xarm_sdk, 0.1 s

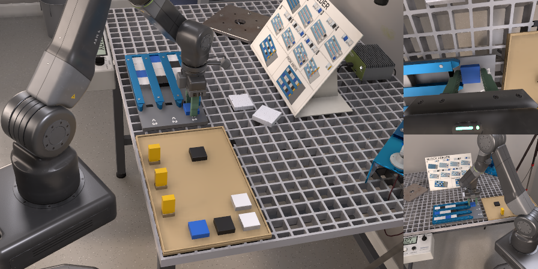R 527 29 890, 0 0 -100, -44 -90 0, 45. Camera -274 -863 1771, 53 56 -63, 76 -65 6
arm.set_servo_cartesian([527.0, 29.4, 890.4, 179.9, 0.1, -26.3])
arm.set_gripper_position(347)

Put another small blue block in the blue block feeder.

arm.set_servo_cartesian([526.9, 29.4, 890.0, 180.0, 0.1, -26.3])
arm.set_gripper_position(400)
